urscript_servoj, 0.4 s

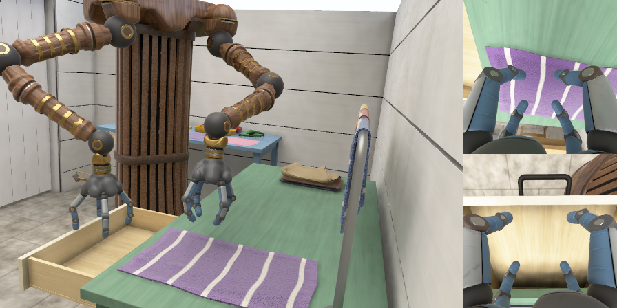R joints 81 76 -138 117 50 -57 -25, 398 -409 802, 0 1 -100, 18 98 1, 149, tips 0 -84 179, 84 0 179, 0 84 179, -84 0 179. L joints 2 68 -97 67 69 -67 -21, 705 -176 901, 9 -11 -99, 2 99 -11, 85, tips 0 52 179, 52 0 179, 0 -52 179, -52 0 179. Torso joints 492. Base. Camera 1603 -758 1343, -79 58 -22, 58 81 7
servoj([1.4175, 1.3310, -2.4152, 2.0386, 0.8750, -0.9933, -0.4447]) # right
rq_move(61) # right
set_thumb([0.000, -0.084, 0.179]) # right
set_index([0.084, 0.000, 0.179]) # right
set_middle([0.000, 0.084, 0.179]) # right
set_ring([-0.084, 0.000, 0.179]) # right
servoj([0.0364, 1.1946, -1.7008, 1.1759, 1.2092, -1.1716, -0.3624]) # left
rq_move(144) # left
set_thumb([0.000, 0.052, 0.179]) # left
set_index([0.052, 0.000, 0.179]) # left
set_middle([0.000, -0.052, 0.179]) # left
set_ring([-0.052, 0.000, 0.179]) # left
set_torso([0.492])
set_base([0.000, 0.000, 0.0000])

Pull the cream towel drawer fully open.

servoj([1.4432, 1.2290, -2.4276, 1.9538, 0.8156, -1.0044, -0.5036]) # right
servoj([0.0059, 1.1673, -1.7086, 1.0813, 1.2190, -1.1055, -0.5338]) # left
set_thumb([0.000, 0.053, 0.179]) # left
set_base([0.000, 0.000, -0.0002])
